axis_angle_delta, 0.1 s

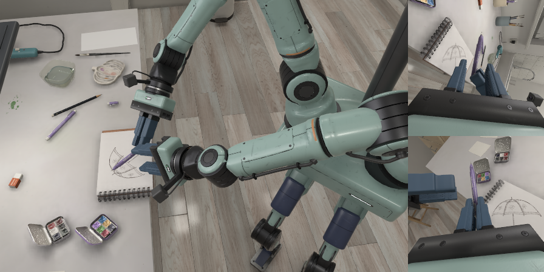R 297 -408 152, 78 19 -59, 6 -97 -23, 9. L 336 -363 170, 10 -87 -49, -15 -50 85, 37. Camera 635 35 846, -50 -37 -78, -59 80 0

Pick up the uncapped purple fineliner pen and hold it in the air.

right position: 0.0 0.0 0.0; gripper: 0.0
left position: 0.0 0.0 0.0; rotation: -0.43 -0.90 0.02 0.1
